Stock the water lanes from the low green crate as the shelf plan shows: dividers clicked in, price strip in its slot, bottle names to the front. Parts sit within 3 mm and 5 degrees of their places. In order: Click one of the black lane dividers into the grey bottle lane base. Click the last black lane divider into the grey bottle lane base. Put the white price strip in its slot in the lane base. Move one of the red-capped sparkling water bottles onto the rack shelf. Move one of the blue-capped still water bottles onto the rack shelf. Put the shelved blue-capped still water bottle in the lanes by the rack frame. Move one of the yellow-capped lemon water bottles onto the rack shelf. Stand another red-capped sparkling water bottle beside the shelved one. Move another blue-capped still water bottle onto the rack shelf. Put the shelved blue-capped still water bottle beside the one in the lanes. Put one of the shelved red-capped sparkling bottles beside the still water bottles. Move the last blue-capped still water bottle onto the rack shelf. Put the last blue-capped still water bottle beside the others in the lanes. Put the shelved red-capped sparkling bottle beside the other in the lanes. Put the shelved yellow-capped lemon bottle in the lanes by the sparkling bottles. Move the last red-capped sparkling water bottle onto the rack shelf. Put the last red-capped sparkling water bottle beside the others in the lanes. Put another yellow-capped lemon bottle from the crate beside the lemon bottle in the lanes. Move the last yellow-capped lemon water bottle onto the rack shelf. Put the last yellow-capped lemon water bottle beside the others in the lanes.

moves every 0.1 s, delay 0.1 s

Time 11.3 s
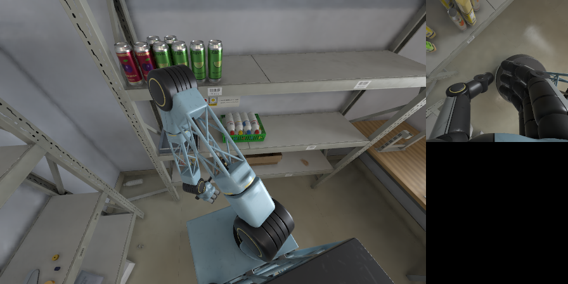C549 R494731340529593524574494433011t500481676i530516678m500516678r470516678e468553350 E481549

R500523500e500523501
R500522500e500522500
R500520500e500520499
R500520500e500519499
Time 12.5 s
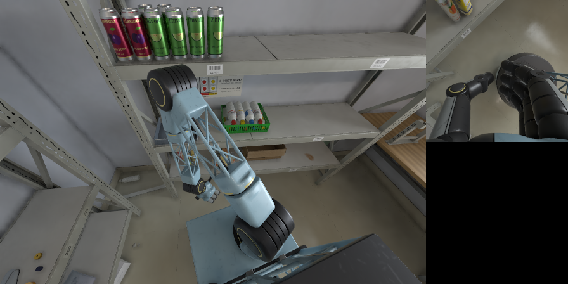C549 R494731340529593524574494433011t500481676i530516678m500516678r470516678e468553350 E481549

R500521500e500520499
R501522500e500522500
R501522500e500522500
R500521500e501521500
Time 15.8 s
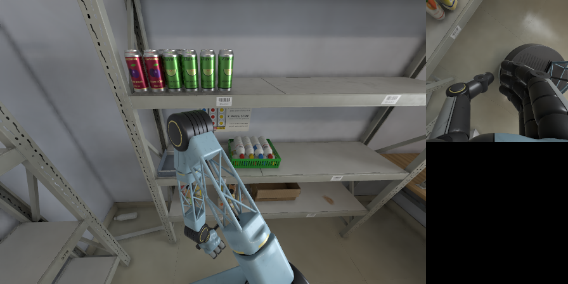C534 R501733337531594517558496419011t500481676i530516678m500516678r470516678e480555347 E485534

R499493499500516504500
R498492500500517504500e519488500
R496491500500519504500e520487500
R494490500500521505500e520486498
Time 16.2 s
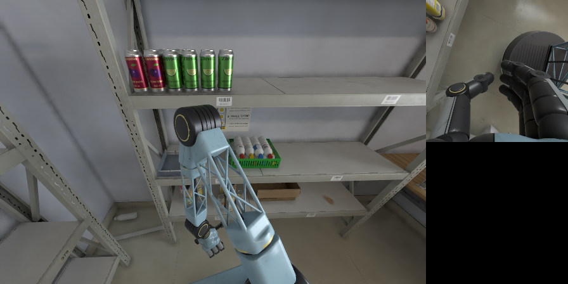C534 R500730336529595511538499408011t500481676i530516678m500516678r470516678e486551347 E485534

R493489500500522506500e520485497
R491489502501522506500e522485497
R489488503501523507500e523485496
R487487505500525508500e524485495
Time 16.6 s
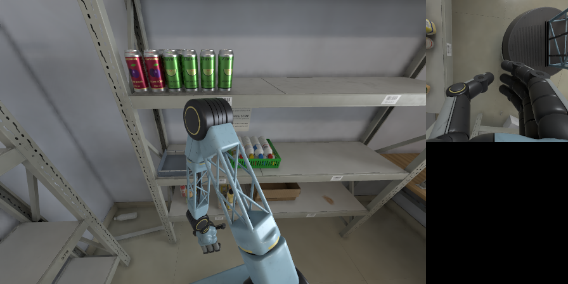C534 R497725337523597503504502400011t500481676i530516678m500516678r470516678e495545346 E485534

R486486507500526509500e525484494
R484485509501526509500
R484484511501526509500
R482482514502527510500e525484491
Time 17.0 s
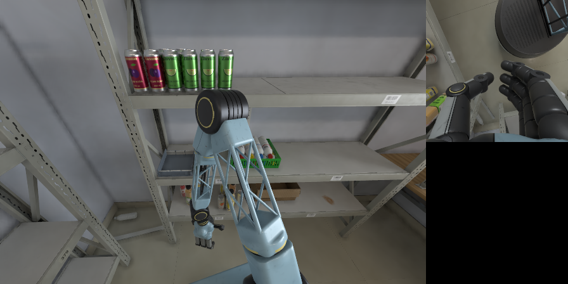C534 R491720339513599498472501404011t500481676i530516678m500516678r470516678e504538342 E485534

R482481518502528511500e523484488
R481479521502528512500e523484487
R482478524503527512500e525485487
R484476527503527512500e524485486
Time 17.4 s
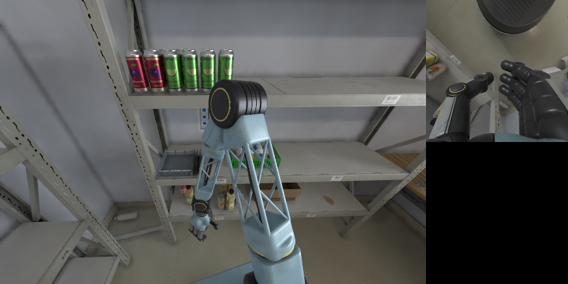C534 R482711347495600499434496425011t500481676i530516678m500516678r470516678e514532338 E485534

R485475529504527512500e522486485
R486473532504528513500e521486483
R489472533504527513500
R491469536505527513500
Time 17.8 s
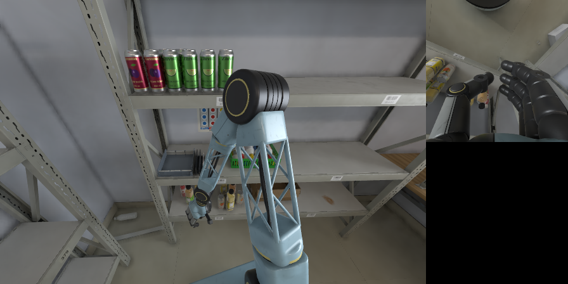C534 R476700359480598509412486455011t500481676i530516678m500516678r470516678e522525331 E485534

R494468538506526513500
R497469537506525513500
R500469537505525512500e515489482
R503468536505524512500e515490482
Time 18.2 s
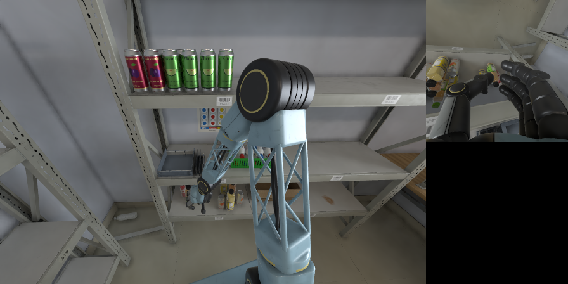C534 R474687375470592526405472489011t500481676i530516678m500516678r470516678e529520323 E485534

R507468536506523511500e512490482
R508468533506521511500
R511469532506520510500
R512470529506519510500
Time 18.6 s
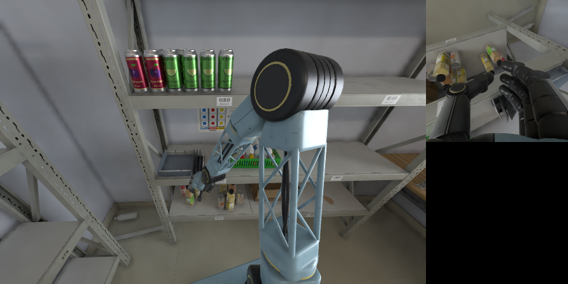C534 R476674389467584543411457516011t500481676i530516678m500516678r470516678e535516316 E485534

R513471527506519509500e505493482
R514473525506517508500e506494484
R515474523506516507500e505495485
R515477520505515507500e503495486
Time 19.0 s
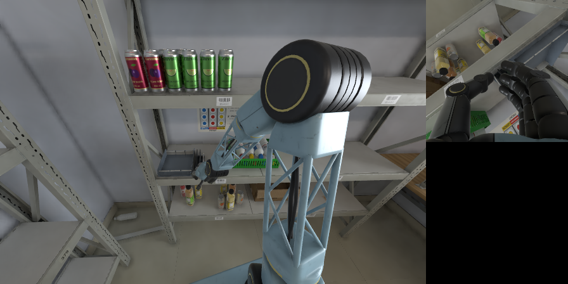C534 R482662401470576557424444534011t500481676i530516678m500516678r470516678e537513308 E485534

R514478517504513506500e502496487
R514481515504511506500
R512484512504510505500
R511486509503509504500
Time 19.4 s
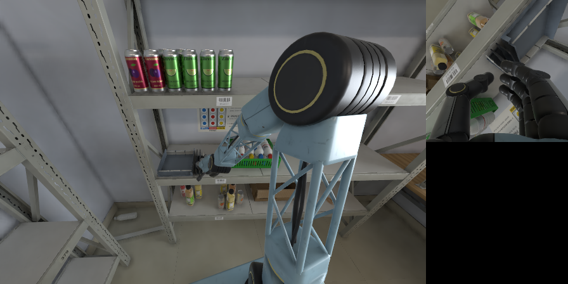C534 R488653408474570566437436543011t500481676i530516678m500516678r470516678e539512303 E485534

R509488508503507503500
R508491507502506502500
R506494504502504502500
R502496502501502501500
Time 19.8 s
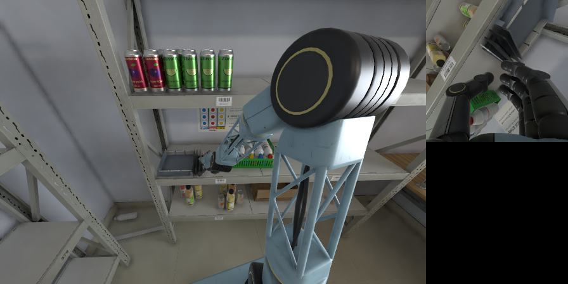C534 R491648411478567571444432547011t500481676i530516678m500516678r470516678e538511300 E485534

hold
hold
hold
hold
hold
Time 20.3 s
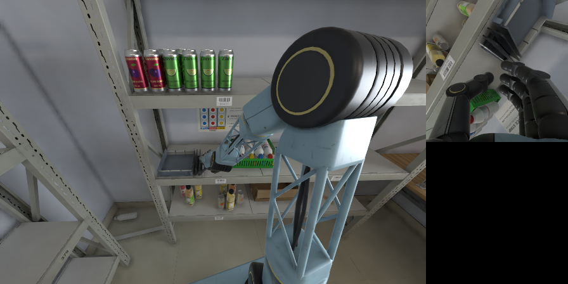C534 R492648411478566572445431547011t500481676i530516678m500516678r470516678e538511299 E485534

hold
R499500501
R497499503501501501500e503501504
R495499504501502502500
R495499505501502503500
R492499506501502504500
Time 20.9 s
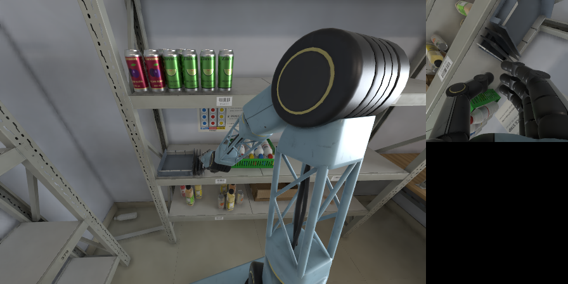C534 R491648412479566572446430547011t500481676i530516678m500516678r470516678e539511300 E485534

R490499508501503504500
R489499510501503505500e503504513
R488498511501503506500e505504514
R488498512502504506500e505505515
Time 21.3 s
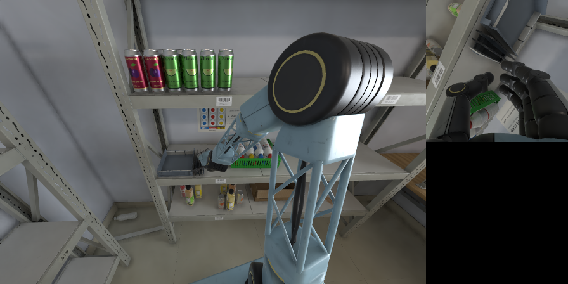C534 R487647416477563574452427548011t500481676i530516678m500516678r470516678e539512304 E485534

R486498512502505507500e503506517
R484497513502506508500e503506518
R485497513501506508500e504507519
R484497514501506508500e505508520
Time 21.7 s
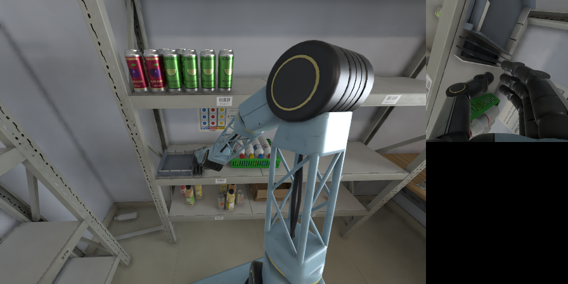C534 R482646420477560577461422549011t500481676i530516678m500516678r470516678e541514311 E485534

R483497515502507509500e505510521
R483498514502508510500e505510522
R484498514501509511500e506511523
R484497514501509511500e506512524
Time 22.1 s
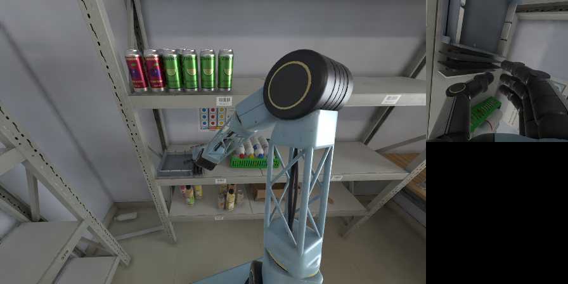C534 R474645427477555580479417551011t500481676i530516678m500516678r470516678e542518319 E485534

R485497515500510511500e507513525
R485498514500511512500e507514526
R486498513500512512500e508516526
R488499512499512512500e508517526
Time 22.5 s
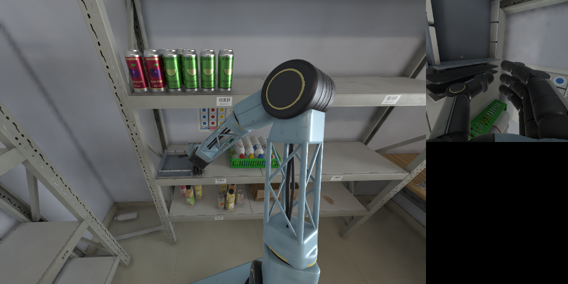C534 R469644432480552583497415553011t500481676i530516678m500516678r470516678e545523329 E485534

R490499512498513512500e509517526
R491500511498514512500e509518526
R492501509497514512500e509520526
R493502507496515512500e510521526
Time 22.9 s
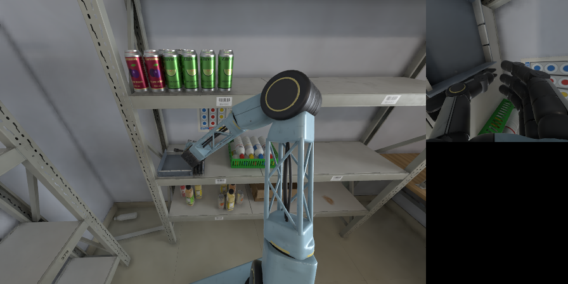C534 R464643438488551585525419553011t500481676i530516678m500516678r470516678e548530340 E485534

R495502506495515512500e511522526
R497504505495516512500e511523525
R498504503494516511500e510523524
R499504500493516511500e510524523
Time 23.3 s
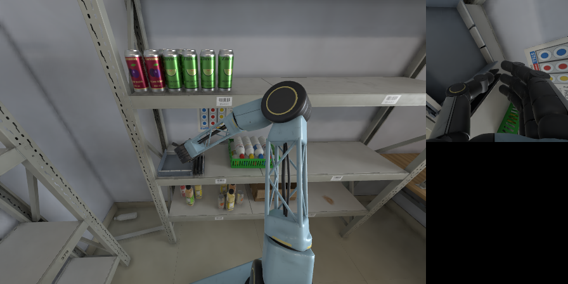C534 R462644440497556583550429550011t500481676i530516678m500516678r470516678e553539350 E485534

R500504499492516511500e511525522
R501506497491516510500e512526522
R501506496490516509500e511527522
R501505495489516509500e511527520
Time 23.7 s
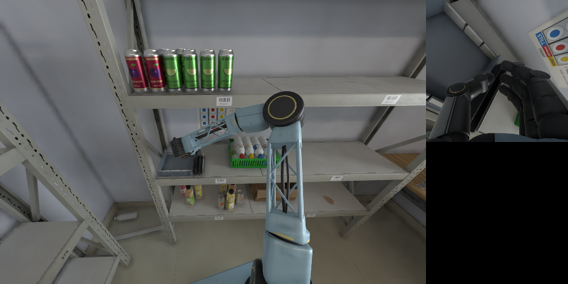C534 R462646440505565576570444543011t500481676i530516678m500516678r470516678e557549359 E485534

R503505493489515509500e512527519
R503504493489514508500e512527518
R503503493488513507500e512527517
R503503493488511507500e512528515
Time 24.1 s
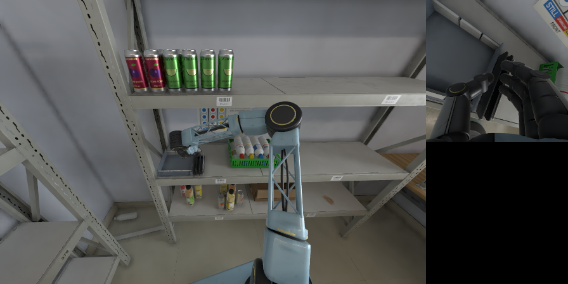C534 R463648437511577563585460534011t500481676i530516678m500516678r470516678e563560367 E485534

R503502494488510507500e513528514
R504501495489510507500e512528513
R504501497489509506500e512528513
R505501498489508506500e512527511
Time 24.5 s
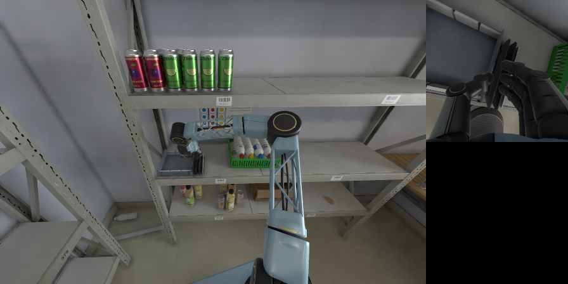C534 R465649434511588547593475526011t500481676i530516678m500516678r470516678e568571373 E485534

R505500499489507506500e512526510
R506499500490506506500e512526509
R506498501491505506500e512524507
R507499502492505506500e512525506
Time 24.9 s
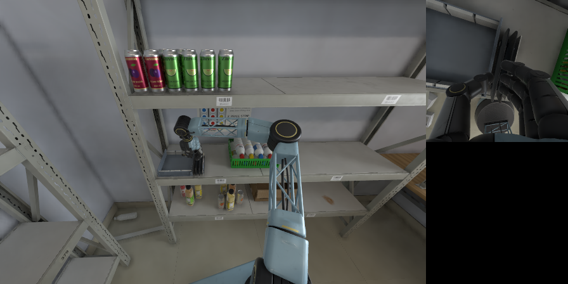C534 R466649433507594534597486520011t500481676i530516678m500516678r470516678e573582377 E485534

R507499502492505506500e511524506
R507499502492504506500e511523505
R508499503493504505500e510521504
R507500503494504505500e508521504
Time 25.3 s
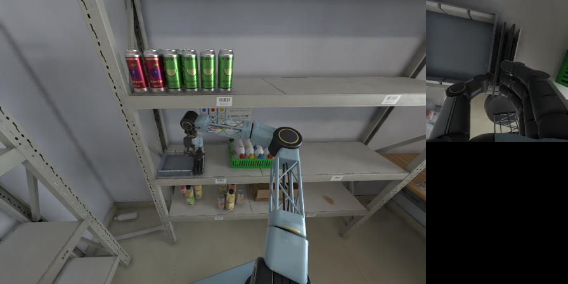C534 R470648434500598521599498514011t500481676i530516678m500516678r470516678e578592379 E485534

R507499503494503504500e508519503
R507499503494502504500e507516502
R507499503494502504500e507517502
R507499503495503504500e506516502
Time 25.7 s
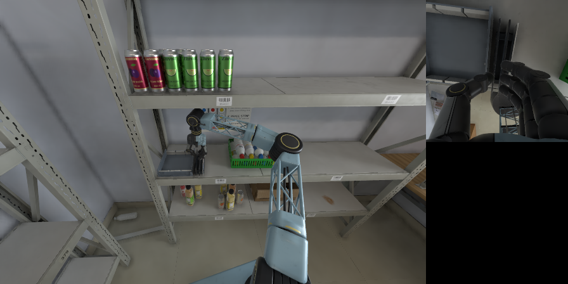C534 R472648435494599512599505509011t500481676i530516678m500516678r470516678e581600380 E485534

R507500502496502503500e506514501
R506500502497502503500e505512501
R504499501497502503500
R504499501497501502500
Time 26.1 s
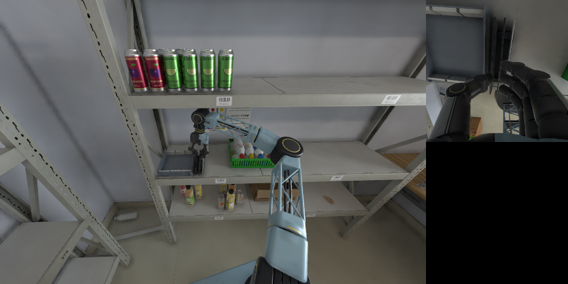C534 R475648436489599507599511505011t500481676i530516678m500516678r470516678e584606381 E485534

R503500501498501501500
R502500501498501501500
R502500500e501506501
hold
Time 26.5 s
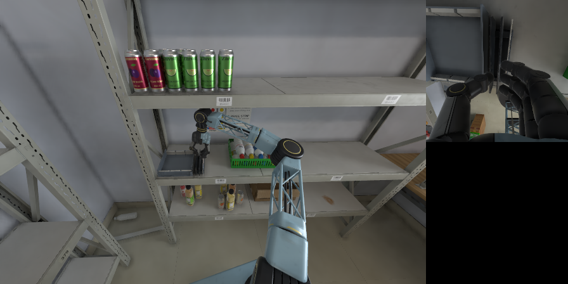C534 R477648436487599503599513503011t500481676i530516678m500516678r470516678e585607381 E485534

R500500500
hold
hold
hold
R500500500498517501500
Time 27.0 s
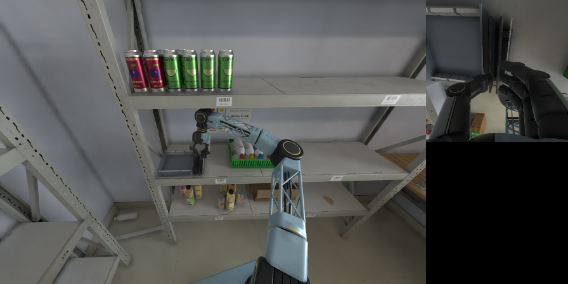C534 R477648436486599503599514503011t500481676i530516678m500516678r470516678e585609381 E485534

R500500500496534501500
R500499500494543501500e500491498
R500500500494544501500
R500500500494544501500
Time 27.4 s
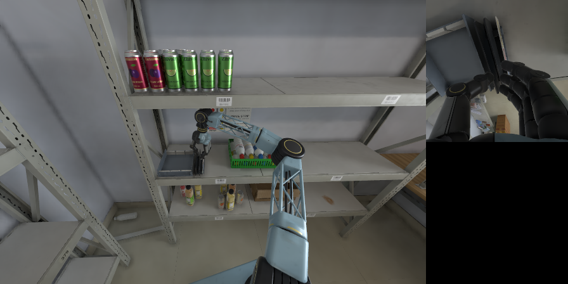C534 R477648436486599503593514465011t500481676i530516678m500516678r470516678e585606380 E485534

R501499500494543501500e501489497
R501499499494543501500
R500501500494543501500e499490498
R500499500495543500500
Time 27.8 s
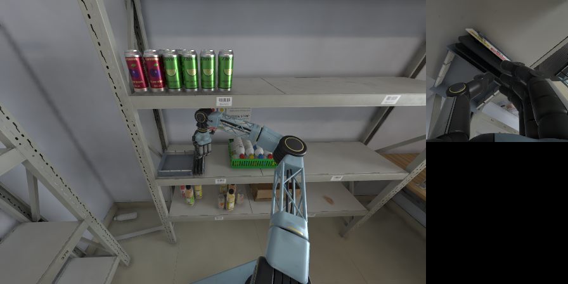C534 R477648436486599503554510416011t500481676i530516678m500516678r470516678e586602379 E485534

R500500500494543500500e499489497
R500500500494544501500
R500500500494544501500
R501499500495543501500e500487496
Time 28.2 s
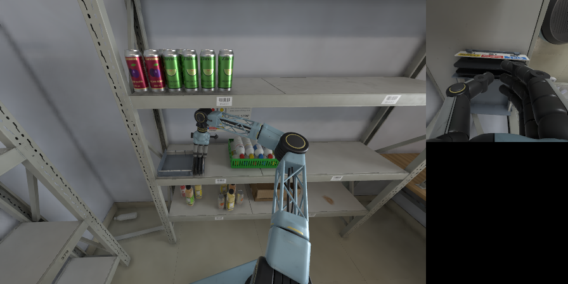C534 R477648436487599503503503400011t500481676i530516678m500516678r470516678e586596378 E485534

R500499500495543501500
R501500500494543501500
R500500500494543501500e498485495
R500499500494543501500
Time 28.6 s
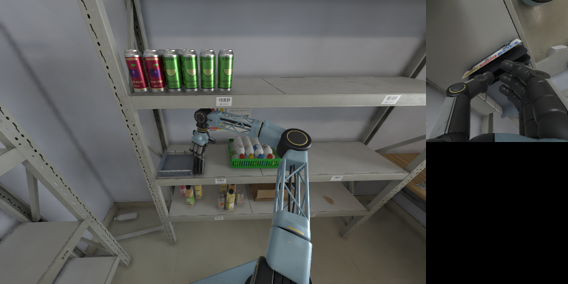C534 R477648436487599503438494422011t500481676i530516678m500516678r470516678e585590376 E485534

R500501501495537501500e499490496
R501502502497527501500
R501505503498518501500
R501504503498515501500
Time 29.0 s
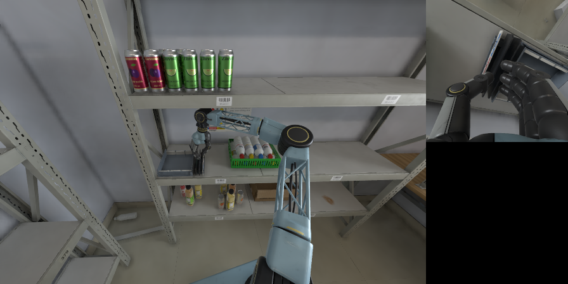C534 R477648436487599503407489464011t500481676i530516678m500516678r470516678e585586374 E485534

R501504503498514501500
R501505503498514500500
R501504503498511500500
R499501501499506500500
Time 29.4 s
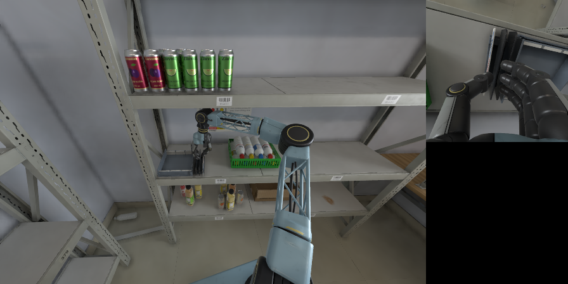C534 R477650438486599503402487484011t500481676i530516678m500516678r470516678e584584374 E485534

R500500500
hold
hold
Re503509503
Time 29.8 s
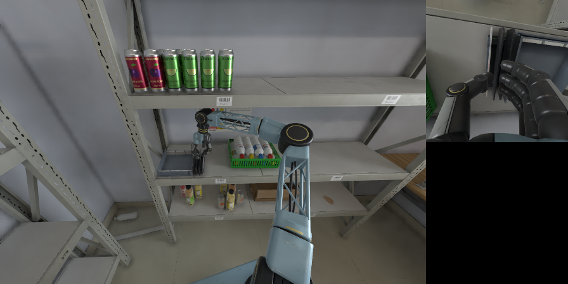C534 R477651438487599503401487490011t500481676i530516678m500516678r470516678e584584374 E485534

R499500500e504519506
Re504525508
Re503526508
Re503526508
